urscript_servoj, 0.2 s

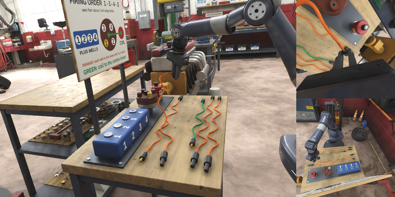R joints 33 42 52 -6 70 -77, 566 -353 961, 18 -23 -96, 68 -68 29, 17. Torso joints 377. Camera 488 740 1221, 20 -93 -32, -98 -17 -10
servoj([0.5754, 0.7273, 0.9030, -0.1006, 1.2267, -1.3354])
rq_move(215)
set_torso([0.377])

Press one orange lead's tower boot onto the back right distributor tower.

servoj([0.5824, 0.7053, 0.9052, 0.0566, 1.2067, -1.2207])
rq_move(254)
